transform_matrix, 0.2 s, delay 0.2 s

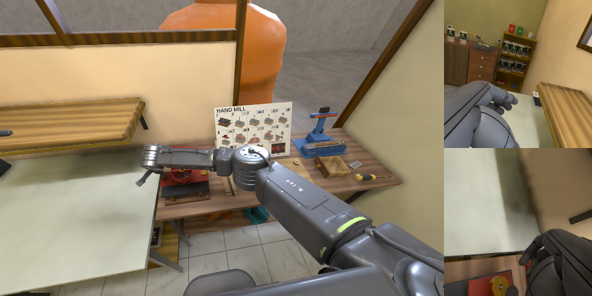R 529 194 138, 6 -18 -98, 74 67 -8, 18, tips 14 18 90, 14 61 92, 5 37 62, -9 34 56, -18 33 50. L 398 421 481, 79 25 -56, 30 -95 0, 81, tips 13 10 103, 18 -89 104, 3 -89 105, -11 -90 102, -24 -88 86. Base. Head -9 46. Camera 133 -10 668, 69 -11 -72, -15 -99 0
right matrix: -0.669 0.741 0.059 0.529 0.722 0.667 -0.184 0.194 -0.176 -0.080 -0.981 0.138; gripper: 0.018; thumb: 0.014 0.018 0.090; index: 0.014 0.061 0.092; middle: 0.005 0.037 0.062; ring: -0.009 0.034 0.056; little: -0.018 0.033 0.050
left matrix: 0.533 0.301 0.791 0.398 0.169 -0.954 0.249 0.421 0.829 0.001 -0.559 0.481; gripper: 0.081; thumb: 0.013 0.010 0.103; index: 0.018 -0.089 0.104; middle: 0.003 -0.089 0.105; ring: -0.011 -0.090 0.102; little: -0.024 -0.088 0.086
base: 0.000 0.000 0.000
head: -0.150 0.799

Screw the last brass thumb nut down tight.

right matrix: -0.831 0.547 0.098 0.527 0.526 0.831 -0.179 0.191 -0.179 -0.097 -0.979 0.136
